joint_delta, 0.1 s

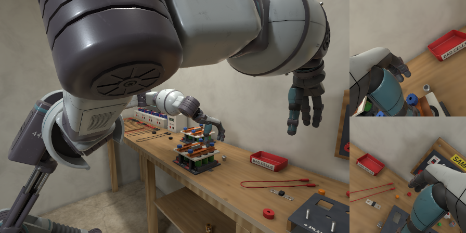R joints 58 118 -21 103 115 -54 2, 582 -636 313, 0 0 -100, 100 0 0, 119, tips 21 -14 152, 30 130 154, 6 130 155. L joints 127 13 -92 107 47 -88 93, 713 -195 120, 16 -2 -99, -98 7 -16, 75, tips 21 -9 154, 34 -106 155, 9 -104 155. Torso joints 349. Base. Camera -54 -834 464, 60 77 -20, 78 -62 -3

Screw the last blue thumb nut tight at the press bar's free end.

R502501501498502498498500i500500500m500500500 L508439496456531350645483t500491500i500510500m500511500 T496 B500500500
